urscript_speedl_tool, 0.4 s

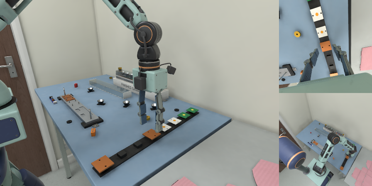R 25 289 502, 0 100 0, 68 0 -74, 60. Base. Camera 355, -2 34 94, 100 4 0

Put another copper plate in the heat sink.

speedl(in_tool([0.002, 0.006, 0.027, 0.00, 0.00, 0.01]), a=5)
rq_move(144)
set_base([0.000, 0.000, 0.000])
